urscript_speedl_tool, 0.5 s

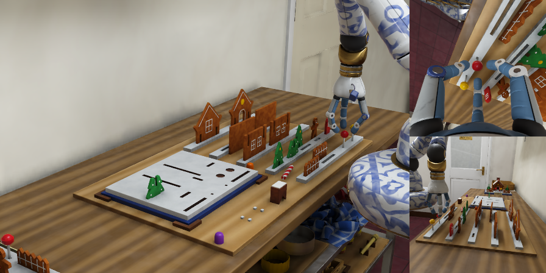R 399 533 1558, -1 100 -1, -82 0 58, 37, tips 0 -26 147, 24 14 146, -23 14 146. Camera 1397, 0 34 94, 100 -1 0

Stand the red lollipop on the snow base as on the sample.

speedl(in_tool([0.000, -0.001, 0.028, 0.00, 0.00, 0.00]), a=5)
rq_move(247)
set_thumb([0.000, 0.020, -0.003])
set_index([-0.018, -0.010, -0.003])
set_middle([0.018, -0.009, -0.003])
